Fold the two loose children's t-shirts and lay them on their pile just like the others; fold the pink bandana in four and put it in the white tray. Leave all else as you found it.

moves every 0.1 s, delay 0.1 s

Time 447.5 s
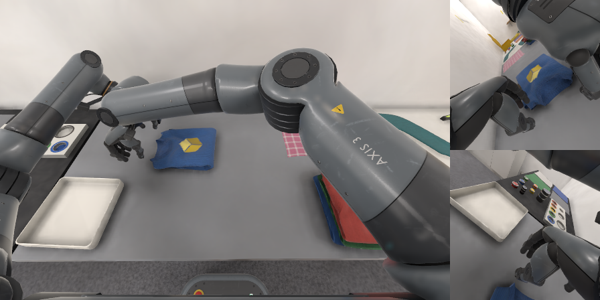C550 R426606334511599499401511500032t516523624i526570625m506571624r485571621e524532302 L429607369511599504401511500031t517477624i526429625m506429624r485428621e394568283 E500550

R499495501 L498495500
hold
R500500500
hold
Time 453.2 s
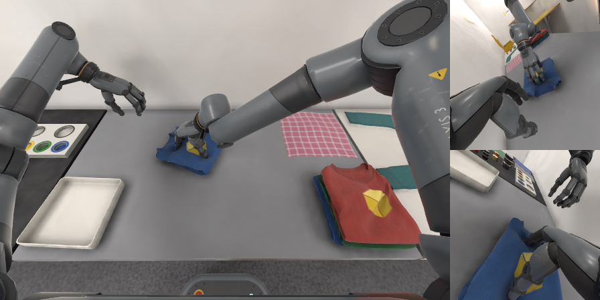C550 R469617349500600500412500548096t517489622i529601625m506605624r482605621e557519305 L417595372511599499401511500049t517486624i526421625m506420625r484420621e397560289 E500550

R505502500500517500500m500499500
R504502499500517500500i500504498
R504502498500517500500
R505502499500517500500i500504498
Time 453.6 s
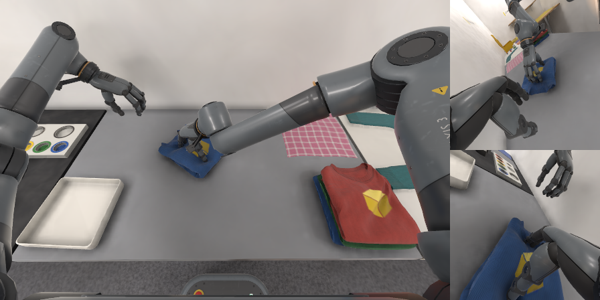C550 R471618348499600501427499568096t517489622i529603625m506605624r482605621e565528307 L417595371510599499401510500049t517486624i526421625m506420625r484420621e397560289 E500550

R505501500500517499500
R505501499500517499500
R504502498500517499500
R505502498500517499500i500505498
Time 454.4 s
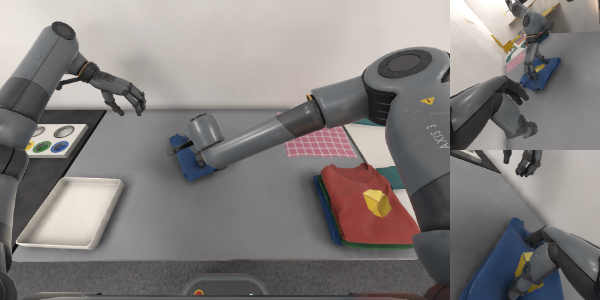C550 R475618347499600502468498595096t517489622i529604624m506605624r482605621e566534308 L417595371510599499401510500049t517486624i526421625m506420625r484420621e396560289 E500550

R505502498500517499500m500499501
R505502498500517500500
R505502498499516500500
R505502499499513499500m500498500
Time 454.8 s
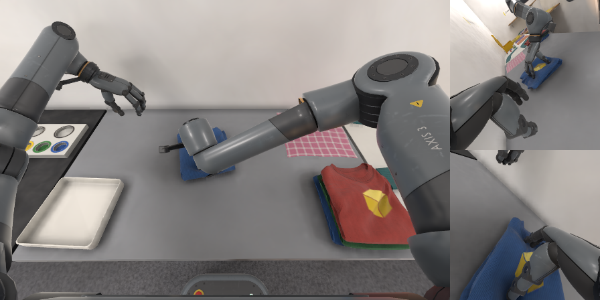C550 R477618346499600502492498600096t517489622i529605624m506606625r482605621e563536308 L417595371510599499401510500049t517486624i526421625m506420625r484420621e397560289 E500550

R503502499499509499500
R502502499499505499500t500500499
hold
R501501500499501500500t500499498
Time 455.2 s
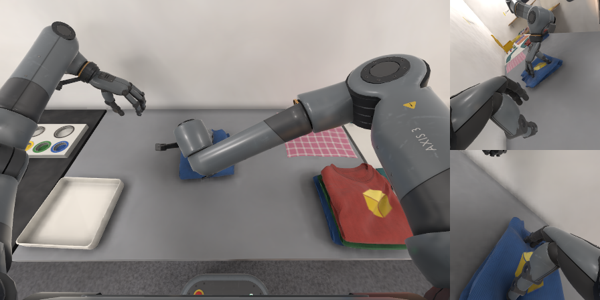C550 R478618345500600502503498600096t517489622i529605624m506605625r482605621e561537309 L417595371510599499401510500049t517486624i526421625m506420625r484420621e397560289 E500550

Rt500498498
Rt500498500
Rt500499502
Rt500500502i500504498
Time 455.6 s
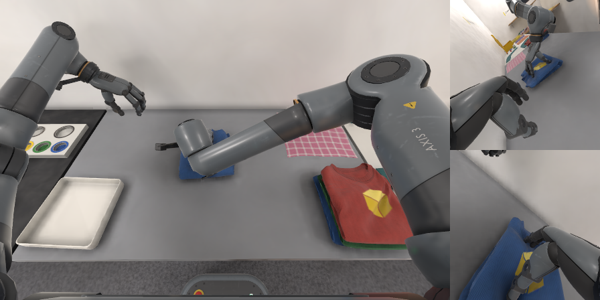C550 R477618345500600502503498600096t517487621i529605624m506605625r482605621e561537309 L417595371510599499401510500049t517486624i526421625m506420625r484420621e397560289 E500550

Rt500502501
hold
Ri501505497
hold
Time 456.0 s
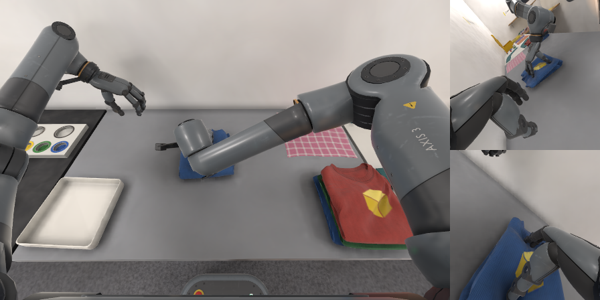C550 R477618345500600502503498600096t517488622i529605624m506605625r482605621e561537309 L417595371510599499401510500049t517486624i526421625m506420625r484420621e397560289 E500550

hold
hold
Ri501505497
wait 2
R501497500t500501500
R501492500
R500487501498500500500 L502500500
R500483501498499500500t500500501i500501500m500501500 L503499499501500500500
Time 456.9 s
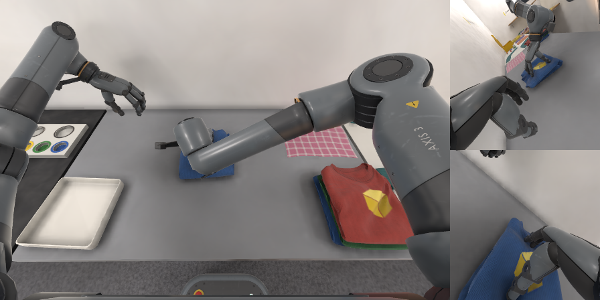C550 R478617345500600501503499600096t517489622i529606623m506604625r482605621e562536308 L417595371510599499401510500049t517486624i526421625m506420625r484420621e397560289 E500550

R501480500i500499501m500501500e502487498 L504500499
R501481500499497500500t500501501i500496501m500499500r500498500 L505500498
R501484501499492500500t500505501i500497501r500495500 L507500498
R503489502500488501500t500503501i500498501m500498500r500497500 L509500499
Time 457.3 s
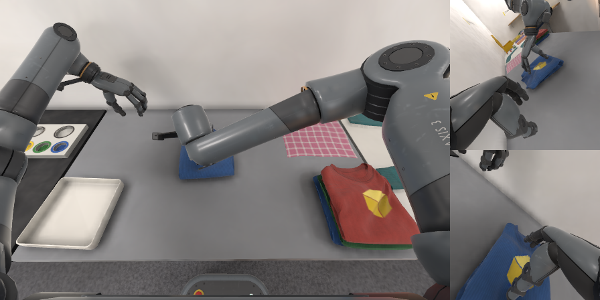C550 R478609346500600499501501600096t517490623i529604624m506605625r482605621e563531308 L419595371510599500401510500049t517486624i526421625m506420625r484420621e396561288 E500550

R505491503500484501500t500506501i500499500m500498500r500498500 L512500498500499500500
R507492505500482501500t500513502i500493501m500495500r500498500 L515501497
R509493506500482501500t500501500i500497500m500496500 L516501496500499500500e496503496
R510494507500482502500t500507501i500497501r500496500e521494492 L518502496e496502496
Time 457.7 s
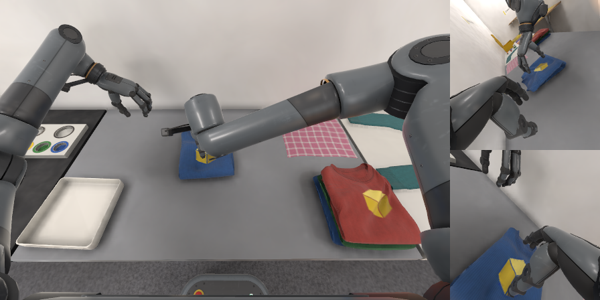C550 R480605347499600499478500598086t517498625i528599626m506601625r483601621e571529306 L424595370510599500401510499049t517486624i526421625m506420625r484420621e395562287 E500550

R511494508500482502500t500496499i500502499m500498500 L519502496
R511494509500482502500t500501500i500500499m500499500r500495500 L520502495500499500500
R511497508500483501500t500511501i500493501m500495500 L520503495
R511498509500482501500t500500499i500499499r500495500 L520503496
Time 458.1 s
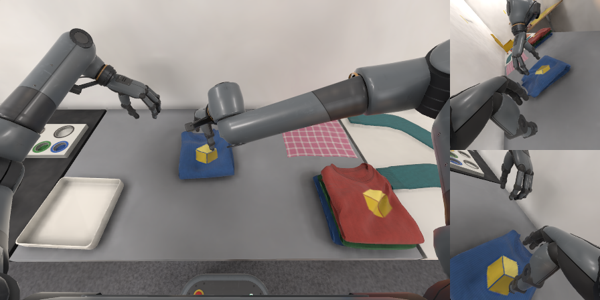C550 R484602350497600499452499588082t517499625i528597625m506598625r483597621e580527302 L432596368510599500401510498049t517486624i526421625m506420625r484420621e394564285 E500550

R510498508500482501500t500499499i500498500m500495500r500497500 L519503496500499499500
R510499508500482501500i500500499m500495500r500496500 L519503496
R509500508500482501500t500500499i500497500e503491496 L518503496500499500500
R508500508501482502500t500502500m500496500r500497500e500490497 L518503496
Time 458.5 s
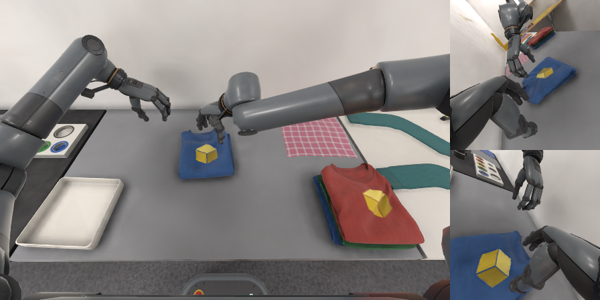C550 R489601354495600499430498572075t517501624i528594625m506592625r483592621e585525299 L440597367511599501401511497049t517486624i526421625m506420625r484420621e394566284 E500550

R509500509502482502500t500503500i500497500r500498500e499495499 L519503496500499500500
R509500510502482501500t500504500i500497500m500496500r500496500 L519504496
R508501509501482501500r500497500 L519504496500499500500
R508502508501482501500t500503500i500497500m500496500r500496500 L519504496
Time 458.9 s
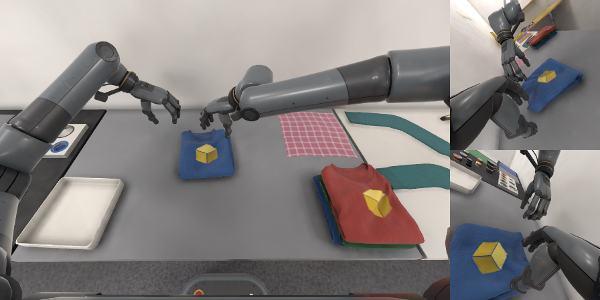C550 R492601358493600500414494550069t517504624i527590625m506588625r484588621e585523299 L449599365510599501401510495049t517486624i526421625m506420625r484420621e394568284 E500550

R507502507501481501500t500503500i500497500 L518505496500499500500
R506502507501481501500t500504500i500497500m500497500r500497500 L517506496500499499500
R505502506501481501500i500497500 L515507497500498499500
R504503506501482502500t500503500i500497500m500497500r500497500 L512508497
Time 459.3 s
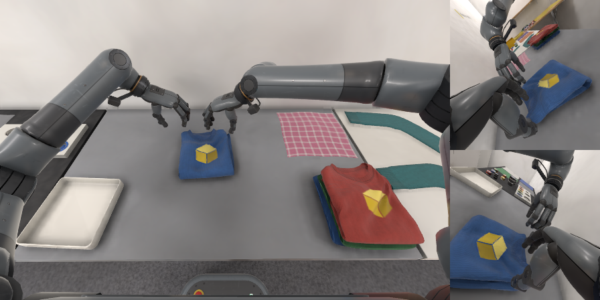C550 R495602362491600500403492525061t517508624i527587625m506584625r484585621e586534301 L457601363510599501401510494049t517486624i526421625m506420625r484420621e395570284 E500550

R503505505501484502500t499503500i500497500 L510509497
R503508504501487501500t499503500i500496500m500497500r500497500 L509511498
R501510502500491500500t499500500i500500499m500499500e490508505 L506512499
R500512502500494500500t501508499i500496499m500497499 L503512499e499502498
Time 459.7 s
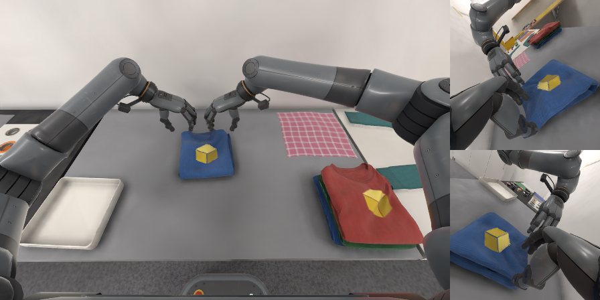C550 R497604364489599499401489501054t517511624i527583625m506582625r484582621e584543303 L462605362511599501401511492049t517486624i526421625m506420625r484420621e396572284 E500550

R500510501501495500500t500501500i500498500m500499500 L502510499
R501507500t501507499i500495500m500497499 L501506499
R501503501500499499500t500498500i500499500m500501500 L501503499
Rm500501500
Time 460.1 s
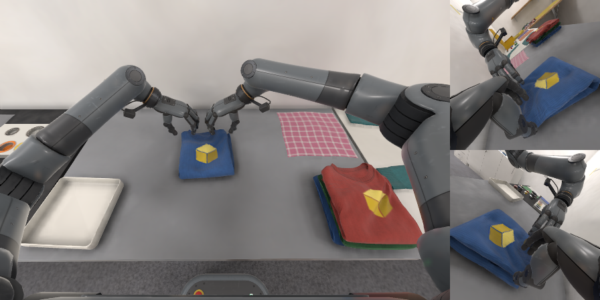C550 R497608364489599498401489494048t517515624i527580625m506579624r484580621e581545304 L463609362511599501401511492049t517486624i526421625m506420625r484420621e396573283 E500550

L500500500
Ri500501500
R500502499t500496500i500504500m500503500r500503500 L500501500
R501507499 L500506500
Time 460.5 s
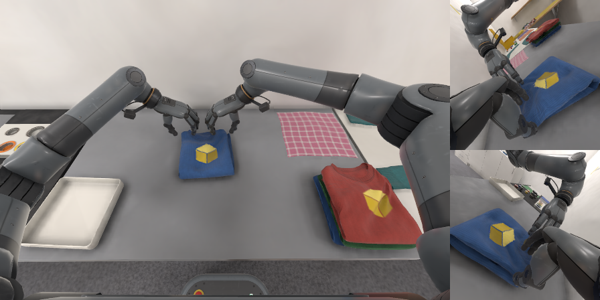C550 R497608365490599498401490493049t517514623i527579624m506580624r484580621e580545304 L463610362511599501401511492049t517486624i526421625m506420625r484420621e396573283 E500550

R502512499 L500512500
R503513500t500499500 L500514500
R503513500 L500514500
R502514500 L500514500
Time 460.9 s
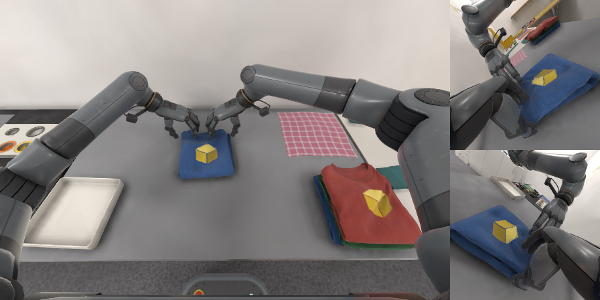C550 R498613364490599498401490493056t517511623i527583624m506583624r484583621e581547304 L463614362511599501401511493049t517486624i526421625m506420625r484420621e397575283 E500550

R502514500 L500515500
R503513500 L500515500
R503513500 L500513500
R502511500 L500511500
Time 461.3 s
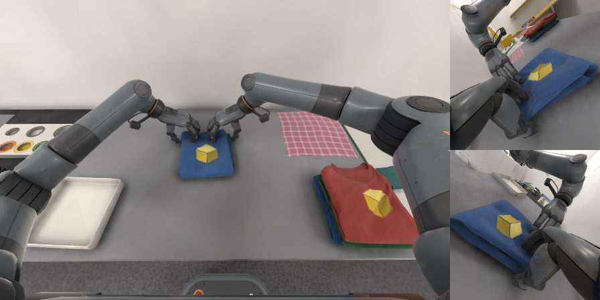C550 R499618365490599498401490493057t517510623i527583624m506583624r484583621e580551304 L463620362511599501401511493049t517486624i526421625m506420624r484420621e398577282 E500550

R501509500 L500509500i500499500
R501508501i500499501m500499501 L500508501m500499500
R501507501i500498501 L500507501
R502506500 L500506500
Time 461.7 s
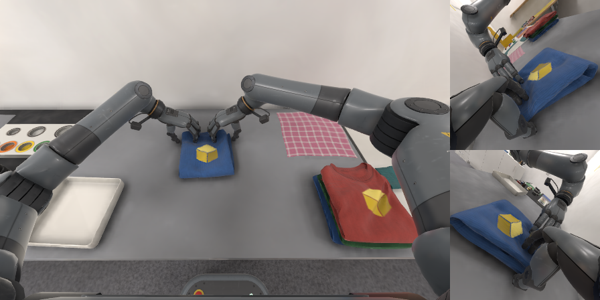C550 R499619365490600499401490494057t517511623i527584625m506584624r484583621e580551305 L463620363511599501401511492049t517486624i527421625m506420624r484420621e398578283 E500550

Rt500502500i500497500m500497500r500497500 Lt500498500i500502500m500502501r500502500
R500506500t500505500i500498500m500498500r500495500 L501505500t500493499i500504499m500501500r501506500
R499505500t501514499i500493499m500496499 Lt501484498i499508499m500504500
R498505500t502526496i499487498m500493499r500497500 L502505501t502474495i499515498m500507499r500505500
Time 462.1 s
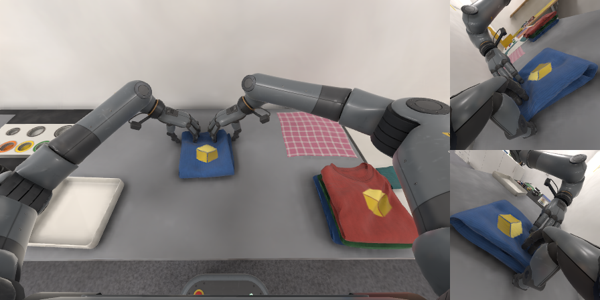C550 R499618365490599499401490493055t516511623i527583625m506583625r484581621e580551304 L463620362511599501401511492047t517485624i526422625m506421625r485422621e398578283 E500550

R498505500t502526495i499485498m500491499r500497500 L502504501t502475494i499516498m500508499r500504500
R499504500t503530490i498478496m500487498r501494500 L501504500t503473490i498521495m500512498r500505500
R500504501t502522492i498479496m500487498r501492500 L501504500t502483493i499518495m500511498r501507500
R500505501t501514495i499482496m500489499r501492500 L500505501t500494498i499512497r501507500
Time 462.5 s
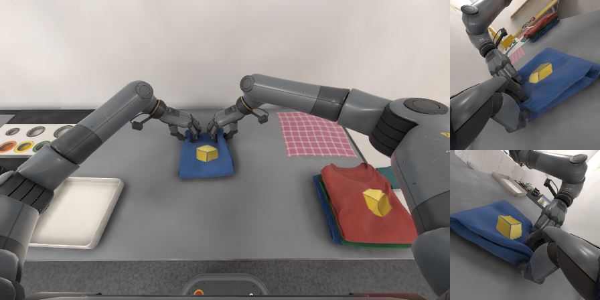C550 R497618365489599498401489494018t519540618i526573624m506574623r485576621e580551304 L464620362512599501401512493008t519456617i525434623m506429623r485428621e398578283 E500550

R500505501t500504499m500492499r501493500 L500505501t499501502i499509499m500506500r501506500
R500505501t500502500i499487497m500493499r501494500 L500505501t499502502i499508499r500505500
R500505501t500502500m500493499r500495500 L501505501t500500501i499509498m500505500r500504500
R500505501r500496500 L501506501t500498500m500505499r500504500
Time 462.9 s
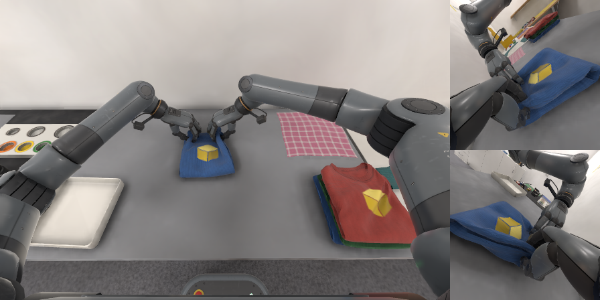C550 R496619365489599499401489494005t519546617i525567623m506568623r486567621e579552305 L465620363512599501401512493003t518456618i525437624m506435623r486436621e399578284 E500550

R500506501t501508497i499486496m500492498r500497500 L501506501t500495499i499509498m500505499r500503500
R499506501t502515494i499483495m500491498r500497500 L501505501t501491497i499511497m500506499r500503500
R499505501t502516493i499483495m500491498 L501505501t502486494i499514495m500507498
R499505501i499482494m500490497r500498500 L501505501t502481491i499517494m500509497r500502500
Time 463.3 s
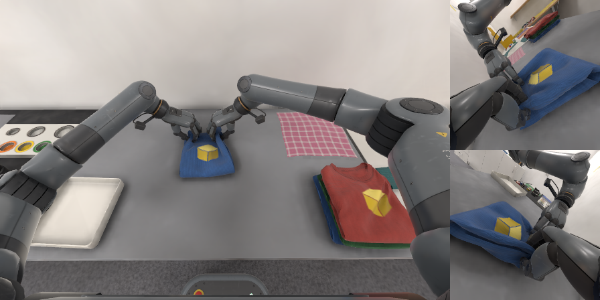C550 R495618365489599499401489493004t519545618i525565624m506566623r486563621e579552305 L466620363511599501401511493002t518457619i525439624m506437623r486440621e399578284 E500550

R498506500t502517492i498481494r500497500 L501506501t503480490i499517493
R498505500m500489497 L502505501t503480490i499518493m500509497r500502500
R497505500t502518491 L502505501t503479490m500509497
Rt502519491i498481493m500489496r500497499 L502506501i498519493
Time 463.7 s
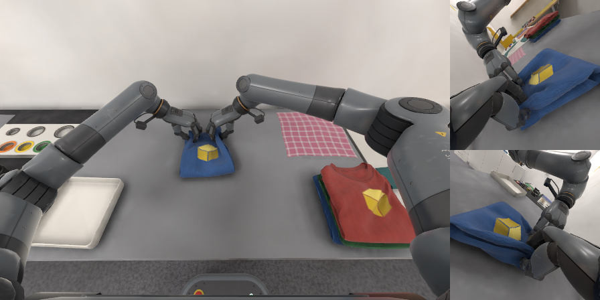C550 R495618365489599499401489494004t519545619i525564624m506565624r486562622e578552305 L467620363511599501401511492001t518456619i525439624m506439623r486442621e399578284 E500550

R497505500t502520491i498480493m500489496 L502505501m500509497r500502499
Lt503478489i498520492
Rt503521490m500488496r500497500 Lm500510496
Lr500502500
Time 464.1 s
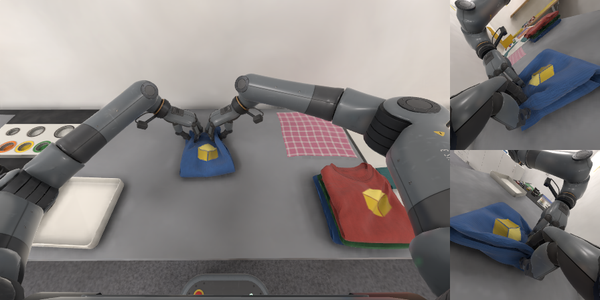C550 R494618365490599499401490494003t518544619i525564625m506564625r486560621e578551305 L467619363511599501401511492000t518456620i525439624m506439624r487443621e400578284 E500550

Ri498480492 Li498520492
Rm500488495
Ri498479492
L500505500500500501500
R500503500500500500500 L500502500m500510496
R500499500501500500500r500498499 L500499499501500501500t503477488
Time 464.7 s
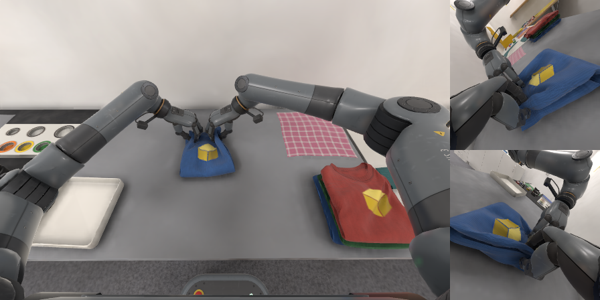C550 R494618364490599499401490494003t519544619i525564625m506564625r486559622e578551305 L468619363511599502401511493000t518456620i525439625m506440624r487444621e400578284 E500550

R500494499502500500500t503522489 L500494499502500501500i498521491
R500489498503500500500m500487495 L499489498502500501500r500501500
R500484496505501500500 L500483496504501501500
R500481495506501500500r500498500 L500480495505501501500m500510496
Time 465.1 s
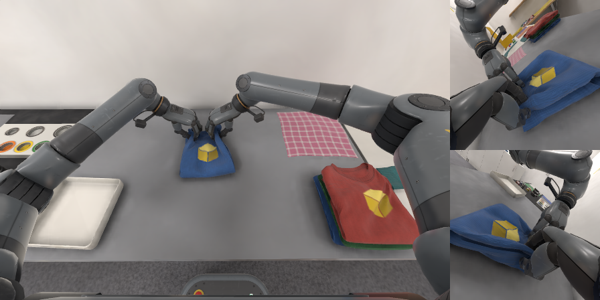C550 R494614363489599503401490493003t519544619i525564625m506564625r486559621e580549304 L467616362509599504401510493000t518456620i525439625m506440624r487445621e398577283 E500550

R501479494506501501500 L500480494506500500500
R502481493505501501500e513483494 L501481493506500500500t503476488
R502484494505501500500 L501484493505501500500
R501486494505501500500t503523489 L501487494504501500500
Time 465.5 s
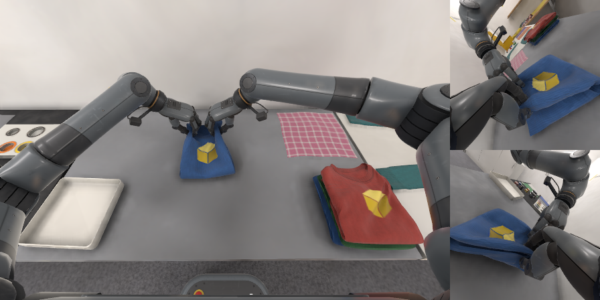C550 R494607361489599512401490494003t518544620i525564625m506564625r486558622e586544301 L468608359509599513401510495000t518456620i525439625m506440624r487445621e394576280 E500550

R501491494503501500500 L500491495503500500500
R501493497502501501500i498478491r500498499 L500493497502500500500i498522491m500511495r500501500
R500497498t503523488m500486494
R500500499500500500500
